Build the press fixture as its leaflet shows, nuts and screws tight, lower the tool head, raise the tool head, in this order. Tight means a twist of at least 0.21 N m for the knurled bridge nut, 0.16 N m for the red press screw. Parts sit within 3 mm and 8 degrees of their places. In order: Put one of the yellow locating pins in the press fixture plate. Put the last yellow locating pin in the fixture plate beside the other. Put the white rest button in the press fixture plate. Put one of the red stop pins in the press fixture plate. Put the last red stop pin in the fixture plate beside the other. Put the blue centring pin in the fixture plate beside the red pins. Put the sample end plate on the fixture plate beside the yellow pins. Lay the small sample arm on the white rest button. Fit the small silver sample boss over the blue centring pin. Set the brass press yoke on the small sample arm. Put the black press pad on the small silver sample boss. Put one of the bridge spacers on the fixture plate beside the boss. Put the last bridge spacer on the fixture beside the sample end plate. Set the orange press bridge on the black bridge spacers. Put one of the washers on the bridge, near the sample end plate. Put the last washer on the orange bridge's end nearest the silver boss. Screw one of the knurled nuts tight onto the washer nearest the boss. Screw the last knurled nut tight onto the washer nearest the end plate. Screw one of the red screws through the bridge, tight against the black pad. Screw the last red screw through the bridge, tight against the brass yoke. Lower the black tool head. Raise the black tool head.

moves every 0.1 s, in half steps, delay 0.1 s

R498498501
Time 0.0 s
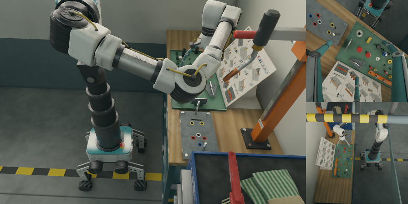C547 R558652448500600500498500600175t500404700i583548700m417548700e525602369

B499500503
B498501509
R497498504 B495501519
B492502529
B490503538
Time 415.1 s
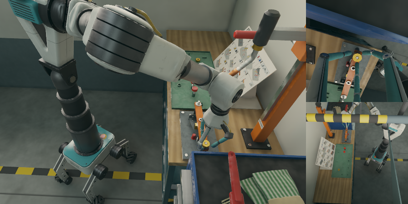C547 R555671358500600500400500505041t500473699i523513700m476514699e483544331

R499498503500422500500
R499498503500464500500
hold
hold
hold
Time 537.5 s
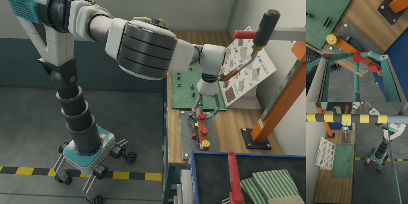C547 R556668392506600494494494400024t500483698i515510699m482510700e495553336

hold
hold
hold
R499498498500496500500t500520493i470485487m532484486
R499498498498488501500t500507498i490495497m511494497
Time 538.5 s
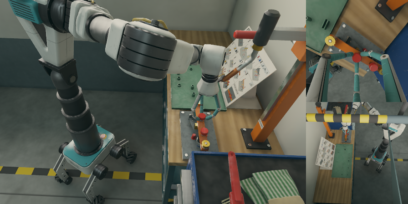C547 R556668391506600494519492402030t500479698i517511700m479512700e495551337

R497498499492354511500t500493501i506503500
R497496499492350511500t500492501m497501499e505492506
R496496502492350511500t500497501m500500499
R497498504491350509500t500501500
R496498502491350509500t500502500e508494507
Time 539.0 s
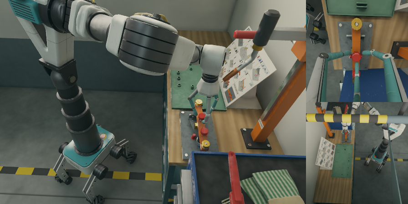C547 R556668391506600494595493468043t500471699i523514700m476514700e496549338

R498498501491348509500
R498498501492348511500e507498506
R498498501490350511500
R498498501490350511500
R498496501491350509500e505494506
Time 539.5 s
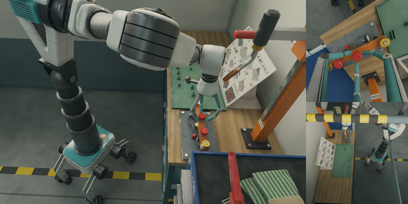C547 R556668391506600493573500568042t500473699i523514700m476514699e496547339

R498498501492348511500
R498496501492348511500
R498498501492350511500e508496507
R498498501491350509500
R496498502491350509500
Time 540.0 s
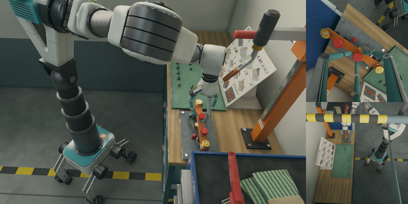C547 R556668391506600494475508596042t500473699i523514700m476514699e497545340

R496496502491348509500e505496506
R498496501491348509500
R498498501492350511500
R498498501492350511500e508496507
R498498501491350509500
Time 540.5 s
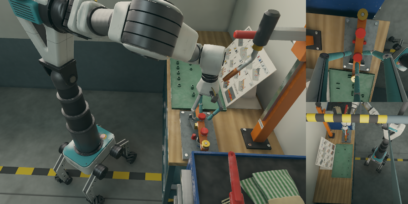C547 R556668391506600494403507523042t500473699i523514700m476514699e497543342

R498498501491348509500e507498506
R497498499491348509500
R496498502491358509500
R496498502494398507500e504500503
R498496501497444504500
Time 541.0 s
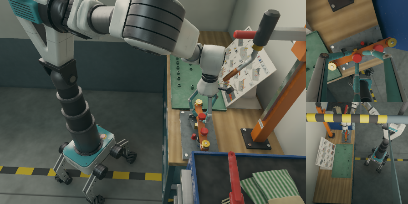C547 R556668391506600493432499427042t500473699i523514700m476514699e498541343

R498496501498478501500
hold
hold
hold
Rt500504500i495497500m504498500
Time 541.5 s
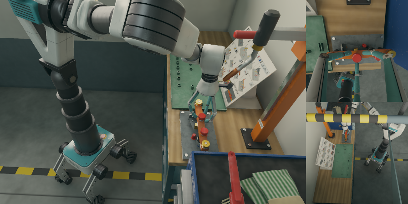C547 R556668391506600493444498417042t500473699i523514700m476514699e498541342

R498498501500502500500
R498498501500504500500t500505500i495497500m504498500
R498498501500506500500t500504500i495497500m504498500
R498498501502512499500t500504500i495497500m504497500
R498498501502522499500t500504500i495497500m500499500
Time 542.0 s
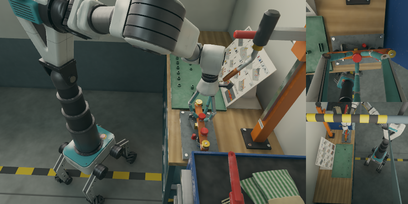C547 R556668391506600493442498418030t500479699i517510700m480512700e498541343

R498498501505562496500t500505500i499500499
R498498501506604493500t500510497i486492494m514491495e503510496
R496498502506634490500t500518493i474486489m527484489
R496498500508648489500t500519492i470485487m530482487
R496498502508652489500m528483488e499512494
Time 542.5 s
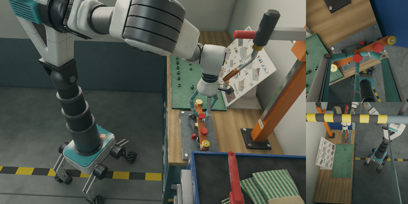C547 R556668391506600493407503464026t500482699i517508699m482512699e498542342

R498496501510654489500i470487488m527483489
R498496501510656489500m526483489e499518494
R499496503510656489500t500522492i466486486m529481487
R499496503508656489500t500525490i462484483m533478484
R500496504508656489500t500528489i459482481m537476482e502516495
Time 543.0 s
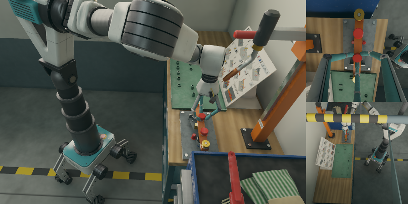C547 R555668391506600493426508567025t500482699i517508699m483511699e497544341

R500496504510656489500i459483481
R502496504509654487500m536477482
R502496504509654487500i459484482e499516494
R504496503507654488500
R504496503507656488500
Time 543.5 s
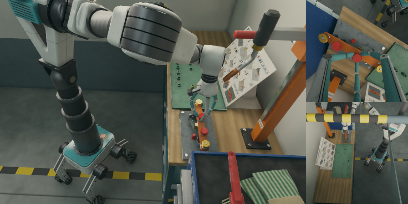C547 R555668391505600494527505596025t500482698i516508699m482510699e496546339

R504496503507656488500e499514494
R504496500507656488500m538478481
R504496500507656488500e499518494
R505496497507656488500i462482482m540479480
R505496497507656488500e500518496
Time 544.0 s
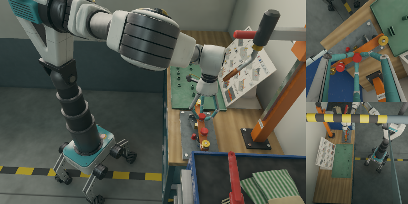C547 R555668392505600494598497519025t500483698i514510699m480509700e496549338

R503496496507656488500t500527489m541480479
R503496496506656488500
R502496495506654488500e501514497
R502496495506654488500
R500496496506656488500t500526490i462481482m541481480e496518491
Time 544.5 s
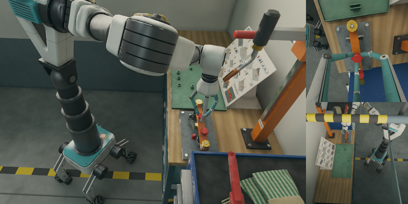C547 R555669392505600494560492421024t500483698i514510699m481510700e495551337

R497496495506648490500
R497496495506608493500
hold
hold
R496496497
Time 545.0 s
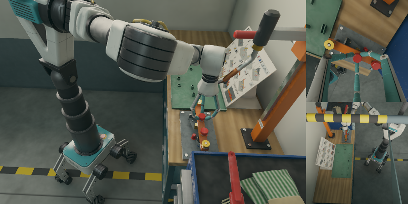C547 R556669392505600495486495401025t500484698i515510699m482511700e495553336

R496496497497502499500
hold
hold
hold
R496496497500496500500t500513496i479490492m522490492
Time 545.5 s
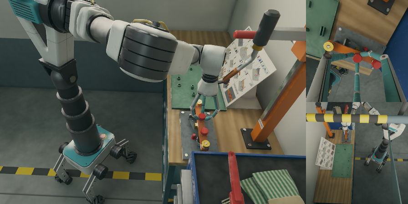C547 R556669392505600494484495401025t500484698i515510699m482511700e495553336

R496496497500488500500t500499500i499500500m500500501
R496496497498468501500i501500500m499500500
R496496497496444502500t500499500i501501500m499501500
R496498497494410505500t500499500i501501500m499502500e504496503
R497498499493380508500t500498500i502501500m498502500
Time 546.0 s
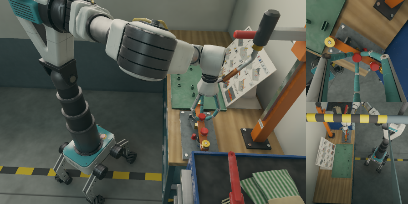C547 R556668391506600494511493401030t500480698i517511700m479512700e495552336

R497498499491362509500t500494500i506503499m497502499
R497498499491354509500t500493501i506502500e508494507
R498498501491350509500t500493501
R498496501492348511500t500498501
R498496501492348511500e509494509
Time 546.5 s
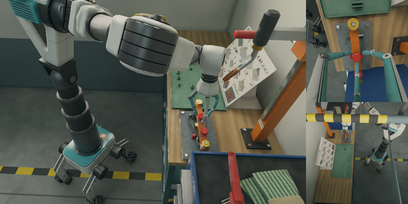C547 R556668391506600494591492459043t500471699i523513700m476514699e496549338

R498498501492350511500
R498498501491350509500t500501500e508500507
R498498501491350509500
R496496502491350509500
R496498502492350511500e508494507
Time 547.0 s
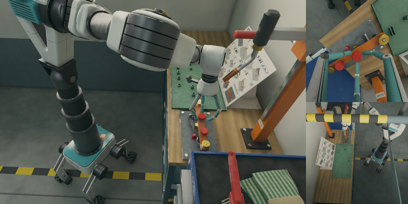C547 R556668391506600494580499560042t500473699i523513700m476514699e496547339

R498498501492350511500
R498498501492348511500
R498498501491348509500e509498509
R498496501491348509500
R498496501491350509500
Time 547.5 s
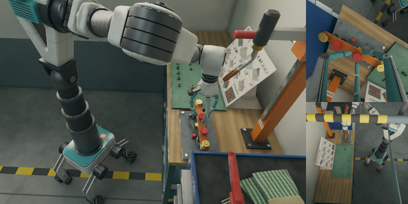C547 R556668391506600494484507599042t500473699i523513700m476514699e497545340

R498496501491350509500e509496509
R498498501491350509500
R496498502491350509500e508500507
R496498502492350511500
R498498501492348511500
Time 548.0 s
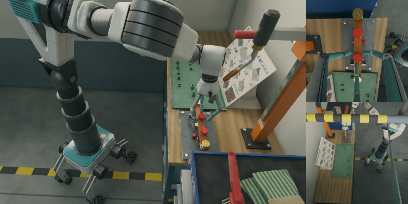C547 R556668391506600494406508533042t500473699i523513700m476514699e497543341

R498498501491348509500e509498509
R498498501491348509500
R496496502491350509500
R498496501491358509500e507498506
R498498501494398507500
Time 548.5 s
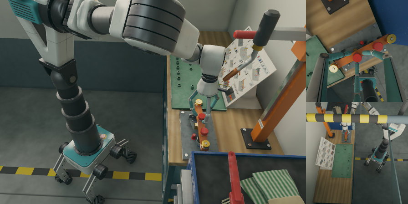C547 R556668391506600493426500433042t500473699i523513700m476514699e498541343

R498498501497442504500
hold
hold
hold
hold
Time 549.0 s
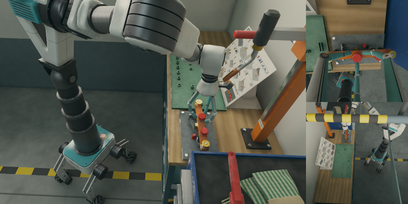C547 R556668391506600494445498417042t500473699i523513700m476514699e498541342

R498498501500502500500t500505500i495497499m503498500
R498498501500504500500
Rt500505500i495497500m503498500
R498498501500506500500t500504500i496498500m503498500
R498498501502512499500t500504500i496498500m503498500
R496498502501524497500t500504500i496498500m503498500
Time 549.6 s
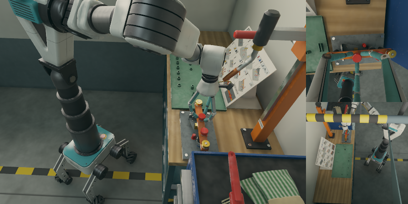C547 R556668391506600494442498419029t500480699i517510699m480512699e498541343

R496498502505562496500t500505498i494497498m506496498
R496498502506602493500t500515495i480489492m520488493e501512497
R497498499507634492500t500526489i466482483m532480485
R498496501508648489500t500529489i462480481m535478483
R498496501508654489500t500528489e502514495
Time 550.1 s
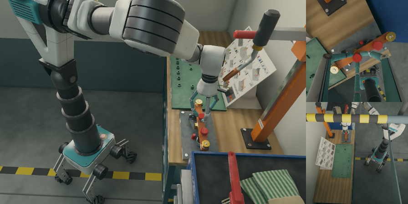C547 R556669391506600494403504474025t500483698i516508699m483511699e498542342

R498496501508656489500
R498496501508656489500
R499496503508656489500m533477483e502518495
R499496503508654489500
R499496503509654487500i462482482
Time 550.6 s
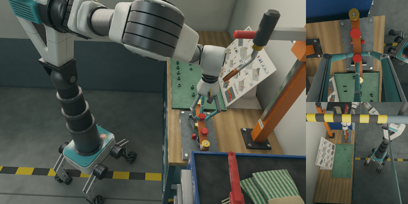C547 R555669391505600493434508575025t500482698i517508698m484511698e497545341

R499496503509656487500e500516496
R501496502507656488500
R502496504507656488500
R504496503507656488500e499512494
R503496501509656487500i462484483m533477483
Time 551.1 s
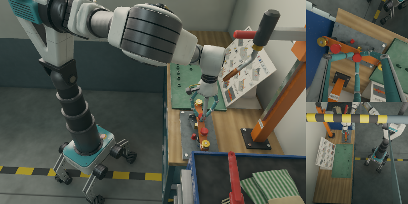C547 R555669391505600493538504592024t500482698i516508698m483511699e497546340

R503496501509656487500e496516491
R503496501507654488500
R504496498507654488500i464482483m535478482e499516494
R504496498507656488500m537479481
R503496496507656488500e497516493
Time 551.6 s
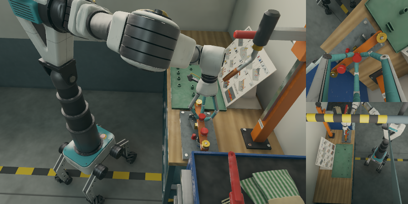C547 R555669392505600494600495508024t500483698i514510698m481509699e496549338

R503496496507656488500
R503496496506656488500i466480483m538480481
R502496495506656488500e500514496
R500496496506656490500
R500496496508656489500e497518493
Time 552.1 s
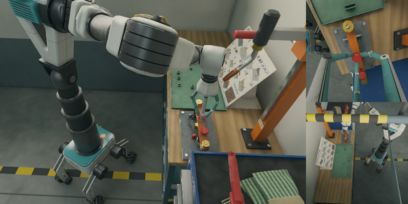C547 R555669392505600494551492414024t500483698i515509698m482510699e495551337

R498496496506648490500
R498496496505606491500
R496496497502560495500
hold
hold
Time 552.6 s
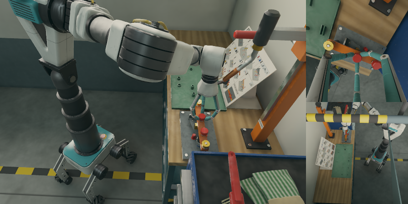C547 R556669392506600495484495401024t500483698i516509699m482511699e495553336

hold
Rt500526490i463480482
R496496497497496499500t500513496i481490493m519489493
R496496497497494499500t500501500i499500500m500500501
R496496497498480501500t500499500i501500500m499501500
R497496499496458502500t500499500i501501500m499501500
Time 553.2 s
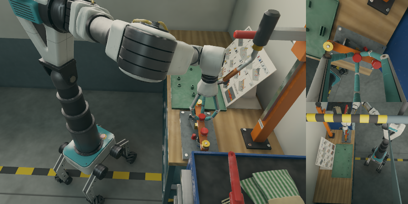C547 R556669391506600494485495401027t500481698i517510699m481511700e495553336

R497498499495428504500t500499499i501501499m499501499e507502506
R498498501492396506500t500499500i502501500m498501500
R498498501493372508500t500495500i505503500m496502500
R497498499491360509500t500494501m497502500e508494507
R498496501492356511500t500494501i504502500m498501500
